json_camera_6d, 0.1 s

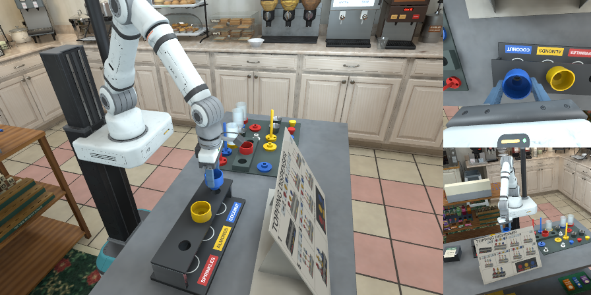R -25 91 864, 6 83 55, -21 55 -81, 56. Base. Camera 690, -6 -84 -54
{"arm": {"position": [-0.025, 0.091, 0.864], "rotation": [0.975, 0.072, -0.209, -0.214, 0.546, -0.810], "gripper": 0.056}, "base": [0.000, 0.000, 0.000]}

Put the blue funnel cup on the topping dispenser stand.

{"arm": {"position": [-0.023, 0.103, 0.871], "rotation": [0.975, 0.072, -0.209, -0.214, 0.546, -0.810], "gripper": 0.052}, "base": [0.000, 0.000, 0.000]}
